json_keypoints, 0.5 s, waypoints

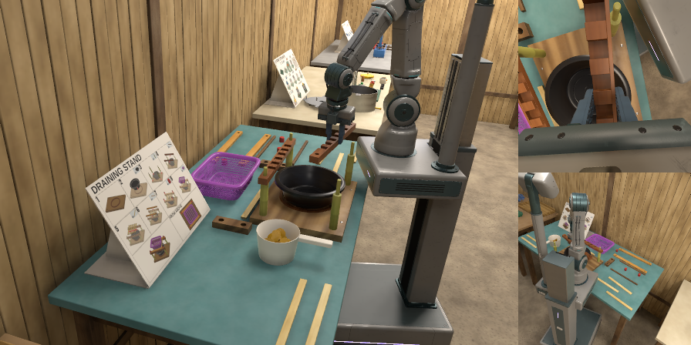R 304 132 242, -8 -16 -98, -89 46 0, 30. Base. Camera 552 1534 771, 0 -90 -43, -100 -2 4
{"arm": {"points": [313.9, 150.7, 359.9, 326.4, 120.6, 241.8, 282.4, 143.2, 241.7]}, "base": [0.0, 0.0, 0.000]}

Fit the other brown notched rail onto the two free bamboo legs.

{"arm": {"points": [274.3, 210.7, 361.8, 286.4, 185.7, 243.4, 249.0, 196.9, 243.7]}}
